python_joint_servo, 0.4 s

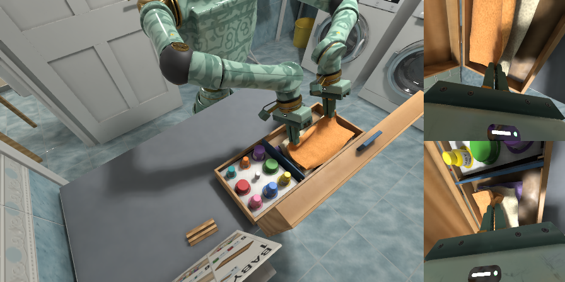R joints 100 20 -107 88 -136 76 -34, 605 -75 887, 43 1 -90, -90 0 -43, 5. L joints 88 27 -90 92 82 -90 7, 598 110 884, 43 1 -90, -90 0 -43, 5. Torso joints 285. Base. Camera 790 -471 1422, -52 27 -81, 56 83 -8
right.servo_j([1.754, 0.341, -1.875, 1.528, -2.370, 1.333, -0.599])
right.gripper.move(0.005)
left.servo_j([1.533, 0.471, -1.576, 1.613, 1.428, -1.577, 0.121])
left.gripper.move(0.005)
torso.move(0.285)
base.move(0.000, 0.000, 0.000)

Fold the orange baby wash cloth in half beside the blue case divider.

right.servo_j([1.737, 0.358, -1.895, 1.608, -2.429, 1.341, -0.521])
right.gripper.move(0.000)
left.servo_j([1.507, 0.489, -1.595, 1.669, 1.388, -1.575, 0.170])
left.gripper.move(0.002)
